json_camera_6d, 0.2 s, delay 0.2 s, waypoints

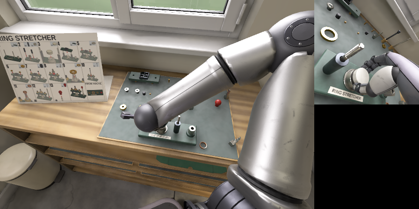R 16 72 551, 0 63 78, 50 -67 54, 30, tips 13 17 105, 20 60 106, 5 60 105, -9 35 48. Base. Head -20 51. Camera 1348, 0 -63 -78
{"arm": {"position": [0.016, 0.072, 0.551], "rotation": [-0.864, -0.395, 0.313, 0.503, -0.674, 0.541], "gripper": 0.030, "thumb": [0.013, 0.017, 0.105], "index": [0.020, 0.060, 0.106], "middle": [0.005, 0.060, 0.105], "ring": [-0.009, 0.035, 0.048]}, "base": [0.000, 0.000, 0.000], "head": [-0.351, 0.895]}

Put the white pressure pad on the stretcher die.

{"arm": {"position": [0.015, 0.077, 0.556], "rotation": [-0.857, -0.401, 0.322, 0.515, -0.671, 0.534], "gripper": 0.017, "thumb": [0.014, 0.025, 0.103], "index": [0.020, 0.055, 0.105], "middle": [0.005, 0.056, 0.104], "ring": [-0.009, 0.035, 0.048]}, "base": [0.000, 0.000, 0.000], "head": [-0.336, 0.894]}
